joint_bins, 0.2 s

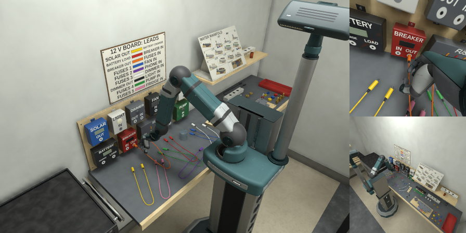R joints 79 48 119 -23 38, 187 -500 925, 38 -1 -92, -33 -94 -12, 10, tips 17 29 106, 18 65 108, 7 43 74. Torso joints 777. Base. Camera 842 423 1951, -58 -58 -57, -70 71 0

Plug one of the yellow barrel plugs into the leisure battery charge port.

123 129 131 115 66 25 128 128 128 128 128 128 128 128 128 128 128 128 128
